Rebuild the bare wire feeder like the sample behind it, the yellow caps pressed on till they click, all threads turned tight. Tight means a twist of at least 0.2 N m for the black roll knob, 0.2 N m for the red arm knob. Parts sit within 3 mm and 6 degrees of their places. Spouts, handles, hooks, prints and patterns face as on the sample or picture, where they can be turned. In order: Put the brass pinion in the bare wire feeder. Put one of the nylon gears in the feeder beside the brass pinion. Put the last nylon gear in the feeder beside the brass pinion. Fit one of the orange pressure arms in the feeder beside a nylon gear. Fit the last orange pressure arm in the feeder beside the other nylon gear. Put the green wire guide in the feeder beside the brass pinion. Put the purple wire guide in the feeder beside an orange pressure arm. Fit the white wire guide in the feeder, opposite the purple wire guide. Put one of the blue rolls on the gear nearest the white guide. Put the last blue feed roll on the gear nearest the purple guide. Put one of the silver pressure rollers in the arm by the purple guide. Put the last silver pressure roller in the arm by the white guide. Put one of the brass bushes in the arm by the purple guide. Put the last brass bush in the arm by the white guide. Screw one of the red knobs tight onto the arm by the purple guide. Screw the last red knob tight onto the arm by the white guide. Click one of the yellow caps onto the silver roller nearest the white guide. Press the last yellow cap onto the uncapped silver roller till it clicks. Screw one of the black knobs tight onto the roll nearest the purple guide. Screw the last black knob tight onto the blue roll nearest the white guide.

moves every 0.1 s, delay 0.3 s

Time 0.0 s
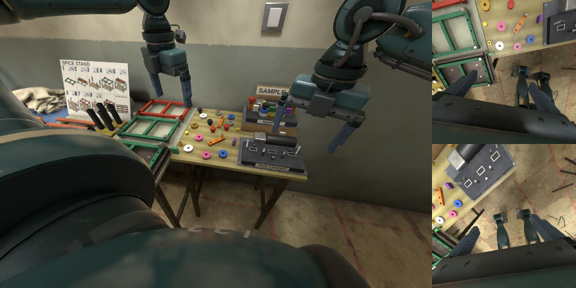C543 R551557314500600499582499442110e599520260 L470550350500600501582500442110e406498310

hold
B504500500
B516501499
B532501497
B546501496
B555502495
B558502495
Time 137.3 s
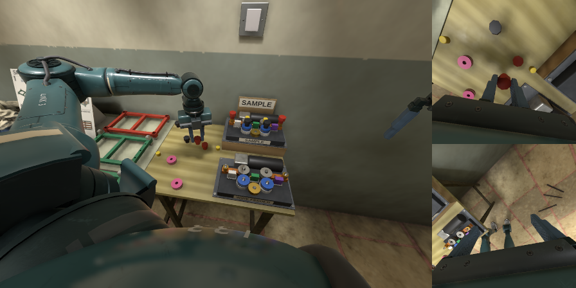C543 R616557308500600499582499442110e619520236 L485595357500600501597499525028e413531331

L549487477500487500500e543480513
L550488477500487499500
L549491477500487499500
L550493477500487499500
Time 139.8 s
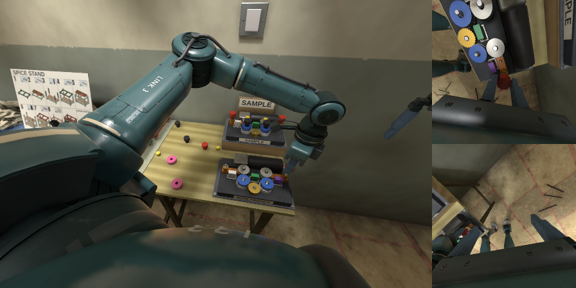C543 R616557308500600499582499442110e619520236 L561595321501600500564499577028e489521337

hold
hold
L499502500500522501500
L499502500500544501500e500505501
L499502500500554500500
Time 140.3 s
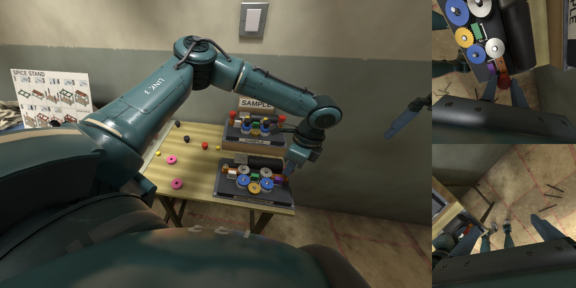C543 R616557308500600499582499442110e619520236 L561597321501600500564499577028e489522337

L499502500500555501500
L499502500500556501500e500506501
L499502500500556500500
L499502500500556501500
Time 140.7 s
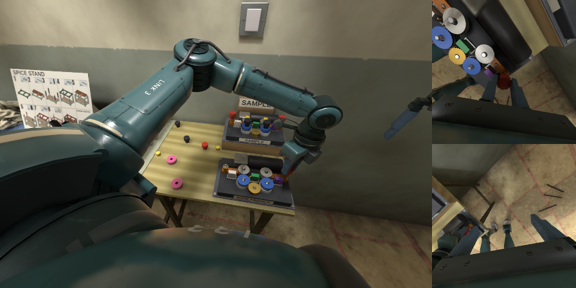C543 R616557308500600499582499442110e619520236 L561597321501600500593499537028e489524337

L499502500500555501500e500505501
L499502500500556500500
L499502500501556500500
L499502500500556501500e499505501
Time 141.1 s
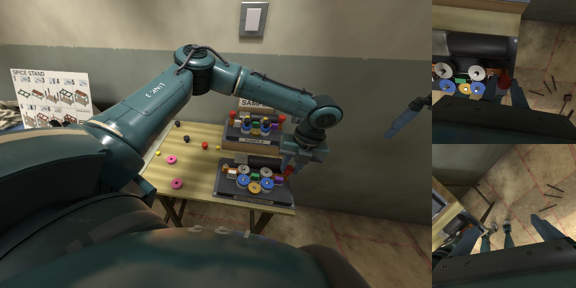C543 R616557308500600499582499442110e619520236 L561596321501600500592499460028e489526338

L499502500500556501500
L499502500501556501500e501503500
L499502500500556501500
L499502500500555500500e501502500
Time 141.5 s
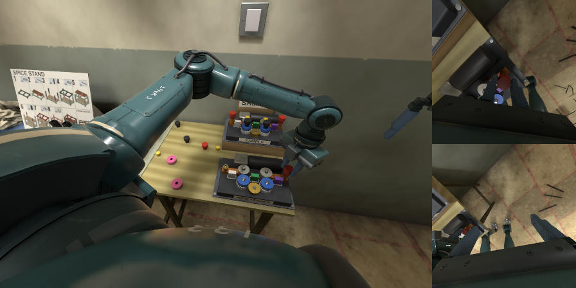C543 R616557308500600499582499442110e619520236 L561597321501600500535500406028e489529338

L499502500501555500500
L499502500501555500500
L499502500500556500500
L499502500500556500500e501502500
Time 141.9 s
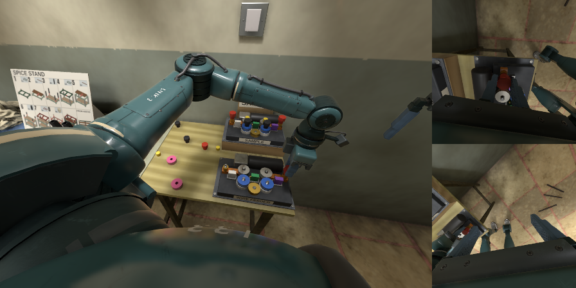C543 R616557308500600499582499442110e619520236 L561597321501600500457501410028e488530339

L499502500500556500500
L499502500500556500500
L499502500500556500500e498503501
L499502500500556500500
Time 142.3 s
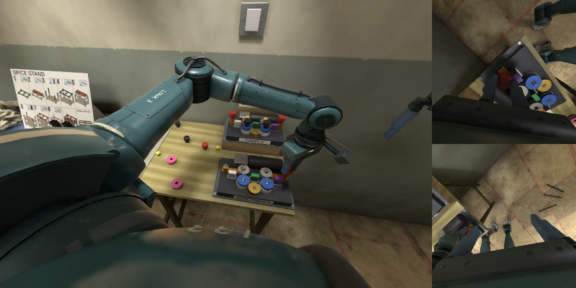C543 R616557308500600499582499442110e619520236 L561597321501600500406501467028e488531339

L499502500500556500500
L499502500500556500500e498503501
L499502500500555500500
L499503500500556500500
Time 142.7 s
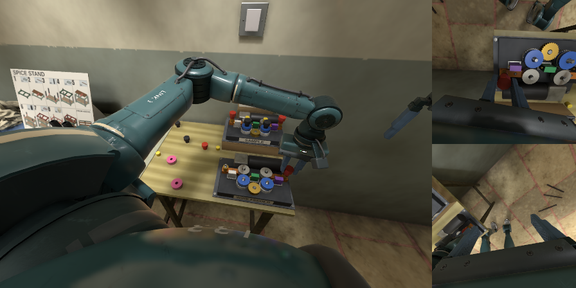C543 R616557308500600499582499442110e619520236 L561597321501600500410501544028e488532339

L499503500500553500500e501503500
L499502500500534500500
L499502500500514500500
hold
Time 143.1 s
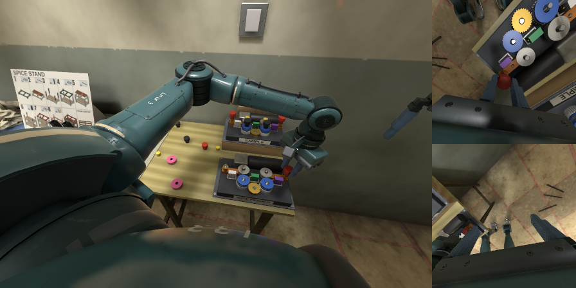C543 R616558308500600499582499442110e619520236 L561597321501600500469500595028e488534339

hold
L499502500500477500510
L499502500500454500508e500499500
L500501500500443500500
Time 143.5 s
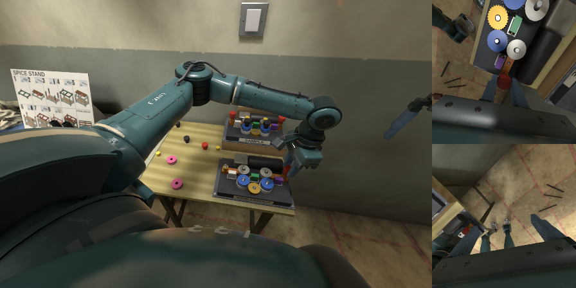C543 R616558308500600499582499442110e619520236 L561597321501600500499500600028e488534339

L501499500500442500500e502497499
L500500500500441500500
L500500500500442500500e501494499
L500500500500442500500
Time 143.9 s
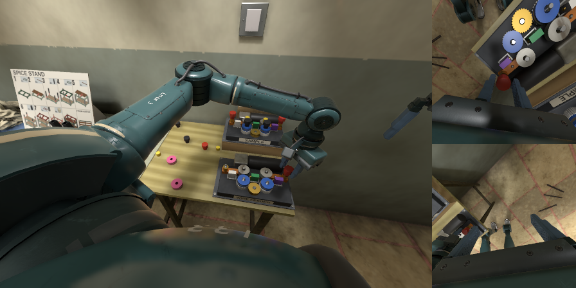C543 R616558308500600499582499442110e619520236 L561598321501600500450500586036e488534339

L500499500500442500500
L500500500500442500500
L500500500500442500500e502496499
L500500500500443500500
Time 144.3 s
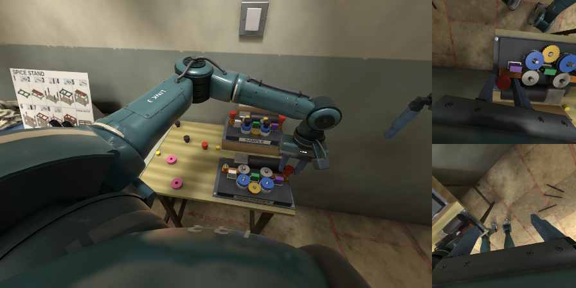C543 R616557308500600499582499442110e619520236 L561597321501600500402501520036e488532339

L500499500500443500500
L500499500500442500500e501495499
L500500500500442500500
L500500500500442500500
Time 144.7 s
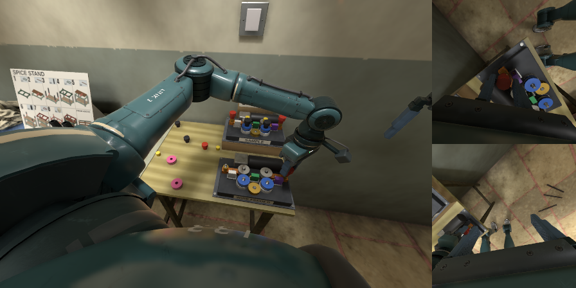C543 R616557308500600499582499442110e619520236 L561597321501600500419501441036e488531339

L500500500500442500500e501496499
L500500500500443500500
L500499500500442500500
L500500500500442500500e500494499
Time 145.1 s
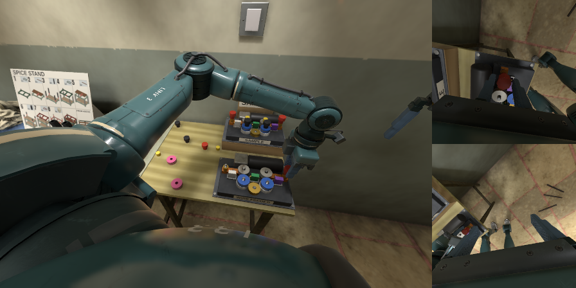C543 R616557308500600499582499442110e619520236 L561597321501600501490501400036e488530339

L500499501500442500500
L500499500500442500500
L500500500500442500500e502494498
L500500500500442500500
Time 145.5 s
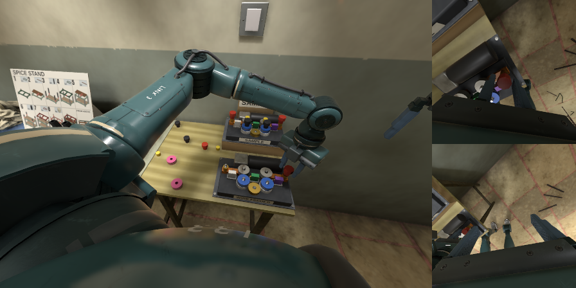C543 R616557308500600499582499442110e619520236 L561597321501600501567500426036e489528338

L500500500500450500486
L500500500500488500500
L500500500500531500500e498501501
L499500500500553500500
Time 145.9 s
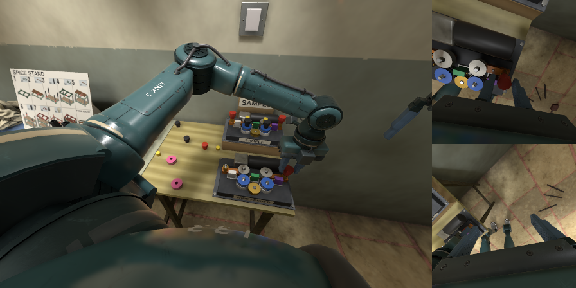C543 R616557308500600499582499442110e619520236 L561597321500600500600500499036e489525338

L499500500500558500500
L499500500500559500500e499504501
L499500500500559500500
L499500500500558500500
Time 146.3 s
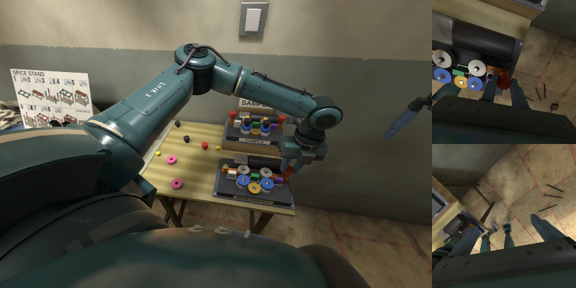C543 R616557308500600499582499442110e619520236 L561597321501600500598500479028e489526338

L499500500500558500500e500504501
L499500500500558500500
L498500500500558500500
L498500500500558501500e499505501
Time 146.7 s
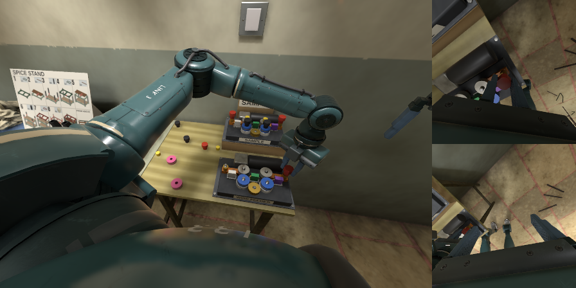C543 R616557308500600499582499442110e619520236 L561597321501600501549500413028e489528338

L498500500500558501500
L499500500500559501500e500502500
L499500500500558501500
L499500500500558500500
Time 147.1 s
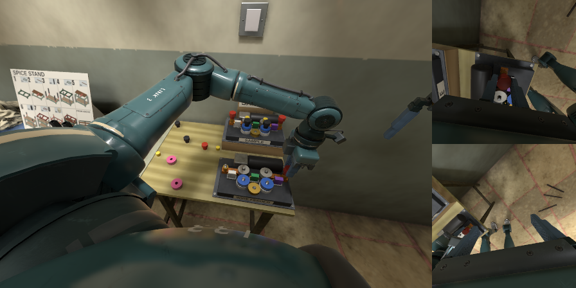C543 R616557308500600499582499442110e619520236 L561597321501600501469501405028e488530339

L499501501500558500500e498502501
L499501501500558501500
L499501501501558500500
L499501501500558500500e498502501
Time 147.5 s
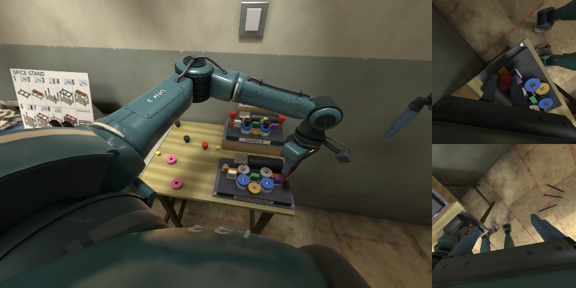C543 R616557308500600499582499442110e619520236 L561597321501600500409501459028e488532339

L499501500500557501500
L499501500501557500500
L499501500500557500500e501503500
L499501500500558501500
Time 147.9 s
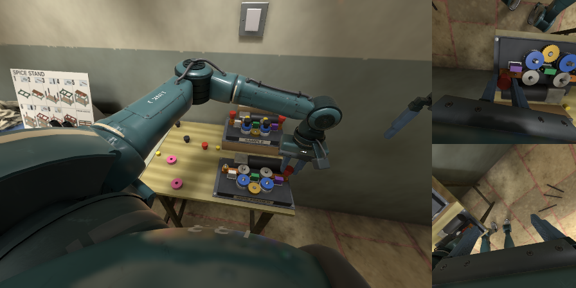C543 R616557308500600499582499442110e619520236 L561597321501600500409501541028e488533339

L499501500500554501500
L499501500500535500500
L499500500500514500500
hold
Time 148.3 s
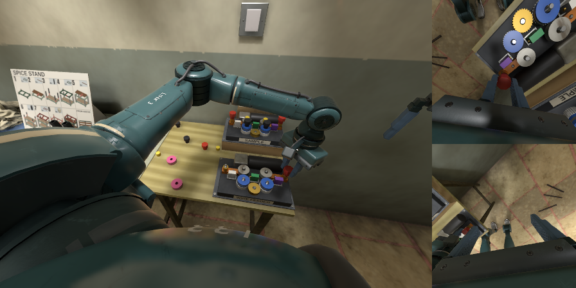C543 R616558308500600499582499442110e619520236 L561597321501600500468500595028e488534339

hold
L500500500500477501510e501494499
L500500500500453501508
L500500500500441500500
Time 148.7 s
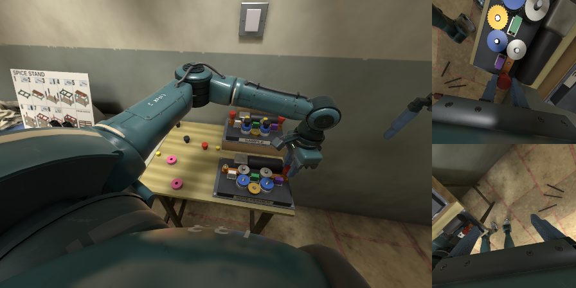C543 R616558308500600499582499442110e619520236 L561597321501600500499500600028e487535340

L500500500500443500500e499497500
L500500500500442500500
L500500500500442500500
L500500500500443500500e502495499
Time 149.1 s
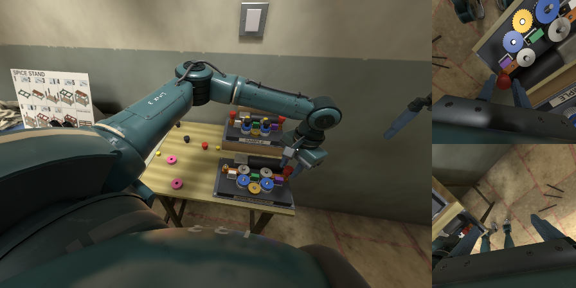C543 R616557308500600499582499442110e619520236 L561597321501600500449500586036e488534339

L500500500500442500500
L501499500500442500500
L500500500500442500500
L500500500500442500500e501495499
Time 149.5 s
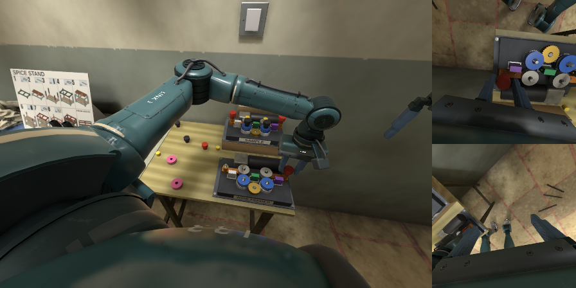C543 R616557308500600499582499442110e619520236 L561597321501600500402501520036e488532339

L500500500500442500500
L500500500500443500500
L500500500500442500500e501496499
L500500500500443500500
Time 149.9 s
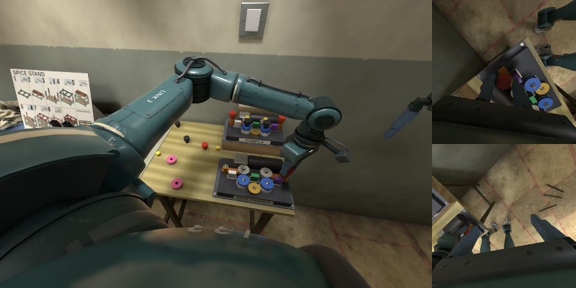C543 R616557308500600499582499442110e619520236 L561597321501600501420501441036e488531339

L500500500500442500500
L500500500500443500500e501496499
L500500500500442500500
L500500500500442500500e500494499
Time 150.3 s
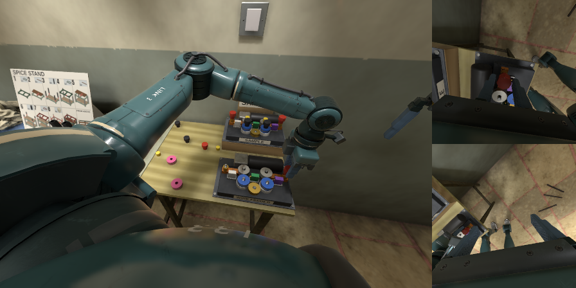C543 R616557308500600499582499442110e619520236 L561597321501600501490501400036e488529339

L500500500500442500500
L500499500500443500500
L500500500500443499500e500494499
L500500500500442499500
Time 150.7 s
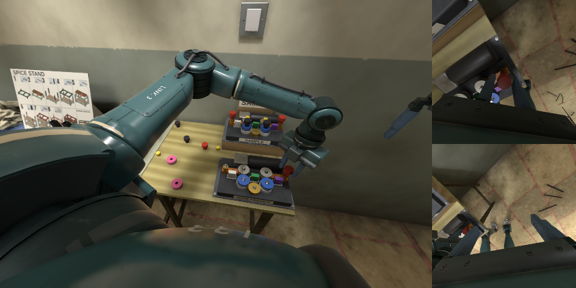C543 R616557308500600499582499442110e619520236 L561597321500600501567500426036e489528338

L500500500500451500486
L500500500500489500500e501497499
L500500500500531500500
L499500500500553500500
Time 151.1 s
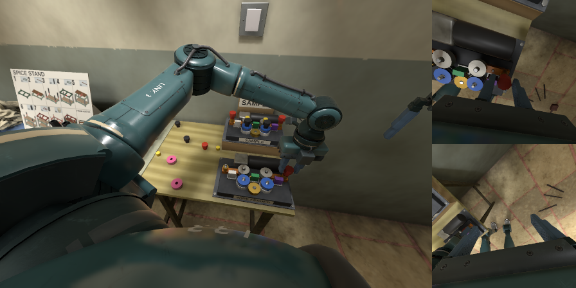C543 R616557308500600499582499442110e619520236 L561597321501600501600499499036e489526338

L499500500500557500500
L499500500500557500500e499503501
L499500500500558501500
L499500500500558501500
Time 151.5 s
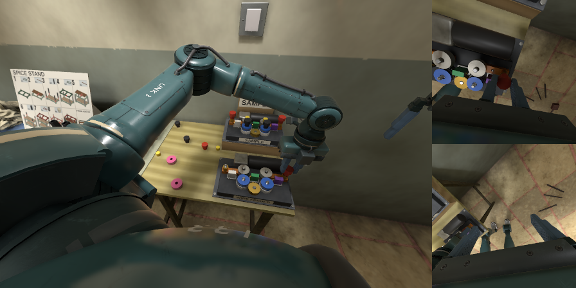C543 R616557308500600499582499442110e619520236 L561597321501600501597499477028e489526338

L499500500500558500500e500505501
L499500500500558500500
L499500500500558501500
L499500500500557501500e501503500
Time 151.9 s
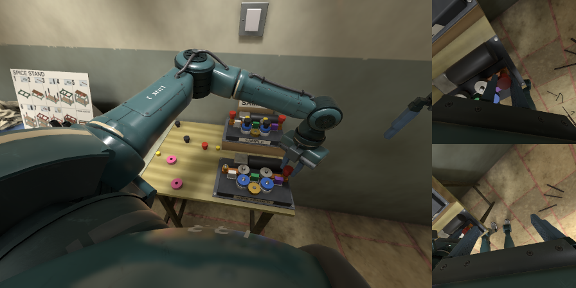C543 R616557308500600499582499442110e619520236 L561597321501600500549500413028e489529338

L499500500500558500500
L499501500500558500500
L499501500500558501500e500502500
L499501500500558500500
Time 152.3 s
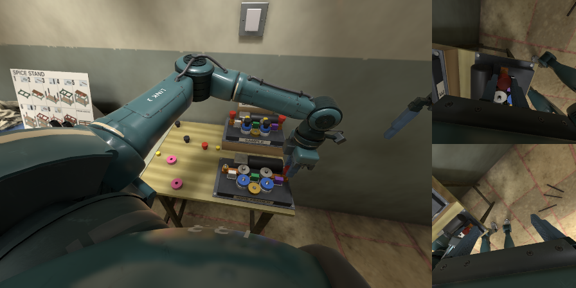C543 R616557308500600499582499442110e619520236 L561597321501600500469501405028e488530339

L499501500501558500500
L499501500501557500500e501502500
L499501500500557500500
L499501500500558500500
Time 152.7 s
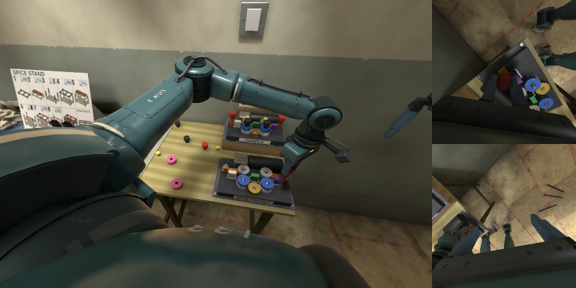C543 R616557308500600499582499442110e619520236 L561597321501600500409501460028e488532339

L499501500500558500500e501502500
L499501500500558500500
L499501500500557500500
L499501500500558500500e501503500
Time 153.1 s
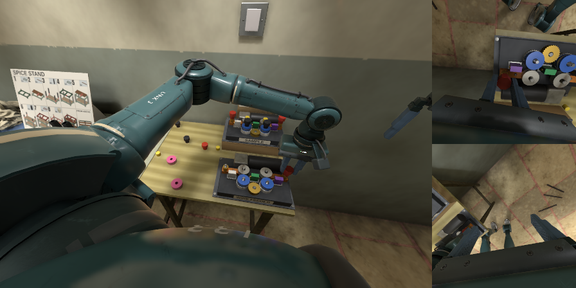C543 R616557308500600499582499442110e619520236 L561597321501600500408501540028e488533339

L499501500500555500500
L499501500500535500500
L499501500500513500500
hold
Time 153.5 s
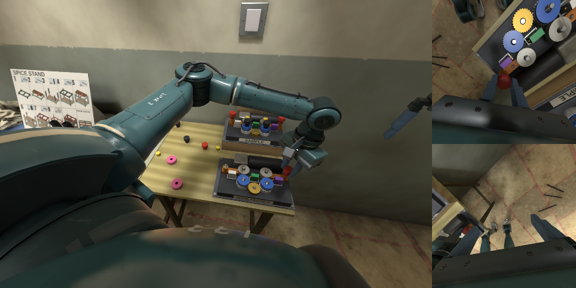C543 R616557308500600499582499442110e619520236 L561597321501600500468500595028e488534339

hold
L499501500500476501510e502497499
L499501500500453501508
L499501500500442500500
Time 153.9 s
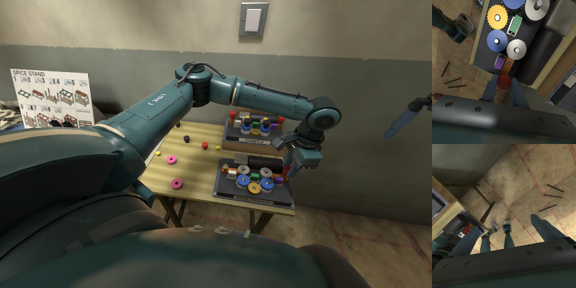C543 R616557308500600499582499442110e619520236 L561597321501600500499500600028e488535339

L501499500501442499500e499496500
L501499500500442500500
L500500500500442500500e502495499
L500500500500442500500
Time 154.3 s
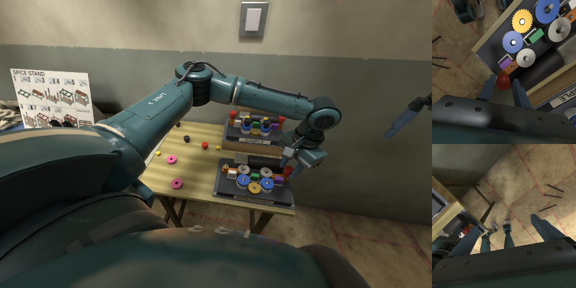C543 R616557308500600499582499442110e619520236 L561597321501600500449500586036e488534339

L500500500500442500500
L500500500500443500500e502497499
L500500500500443500500
L500499500500443500500
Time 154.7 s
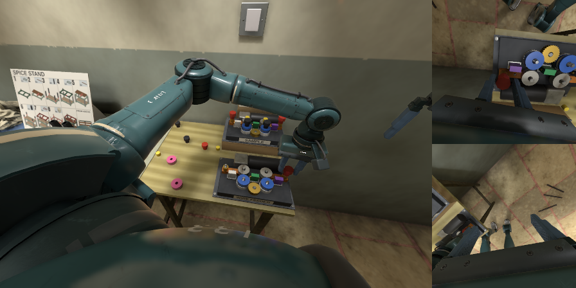C543 R616557308500600499582499442110e619520236 L561598321501600501402501519036e488533339

L500500500500443500500e501495499
L500500500500442500500
L500500500500442500500
L500500500500442500500e501496499
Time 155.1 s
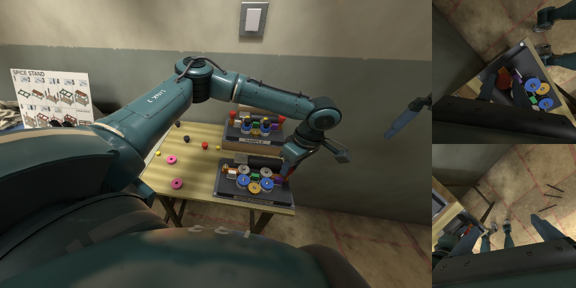C543 R616557308500600499582499442110e619520236 L561597321501600500419501441036e488532339

L500500501500442500500
L500500500500443500500
L500500500500442500500e501495499
L500500500500443500500
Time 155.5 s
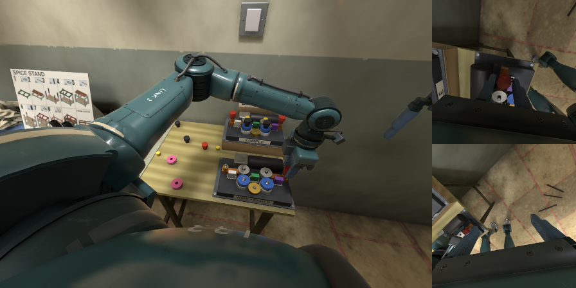C543 R616557308500600499582499442110e619520236 L561597321501600501490501400036e488530339

L500499500500443500500
L500500499500443500500e500495499
L500500500500442500500
L500500500500443500500
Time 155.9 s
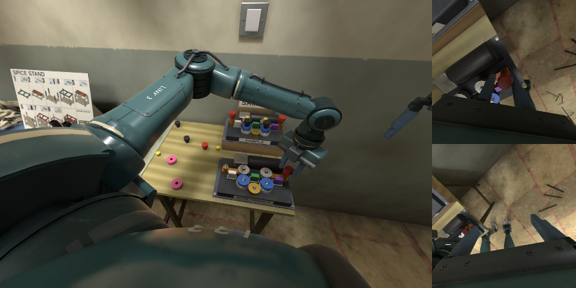C543 R616557308500600499582499442110e619520236 L561598322500600501567500426036e489528338

L500500500500450500486e502494498
L500500500500488500500
L500500500500530500500
L499500500500553500500
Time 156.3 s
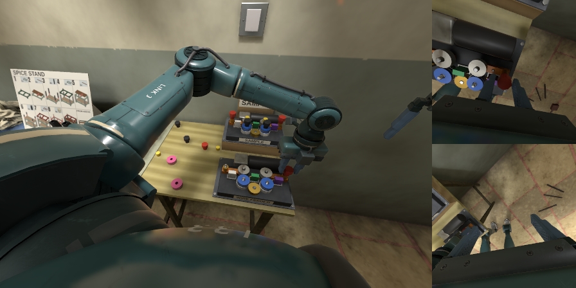C543 R616557308500600499582499442110e619520236 L561597321500600500600500499036e489527338

L499500500500558500500e499503501
L499500500500558500500
L499500500500558500500
L499500500500558500500e499504501
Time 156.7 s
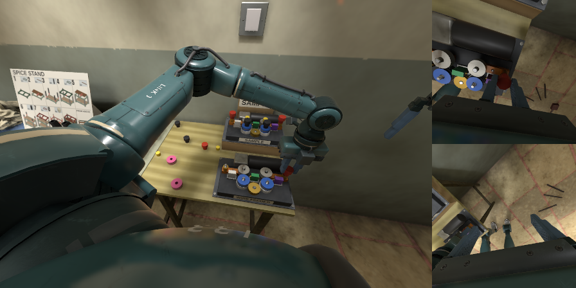C543 R616557308500600499582499442110e619520236 L561597321501600500598500478028e489527338

L499500500500558500500
L499500500500558500500
L499500500500557500500e499503501
L499500500500558500500
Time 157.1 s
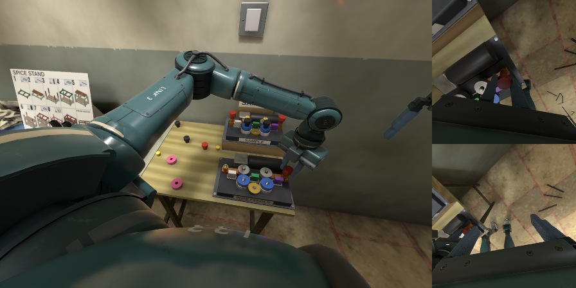C543 R616557308500600499582499442110e619520236 L561597321501600501550500413028e489529338

L499500500500558500500
L499500500500558500500e498503501
L499500500500557500500
L499500500500558500500
